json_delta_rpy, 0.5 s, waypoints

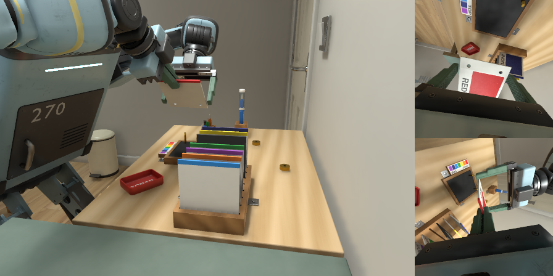R 410 58 224, 10 73 -67, -14 68 72, 2. L 407 125 171, 15 -69 -71, 98 22 0, 110. Base. Camera 755 -526 320, -39 86 -33, 91 40 -2

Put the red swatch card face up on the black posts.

{"right": {"position": {"x": 0.0, "y": -0.1, "z": 0.0}, "grip": 0.00}, "left": {"position": {"x": -0.4, "y": 0.4, "z": -0.4}, "rotation": {"roll": 0.2, "pitch": 0.5, "yaw": 0.0}, "grip": 0.88}}
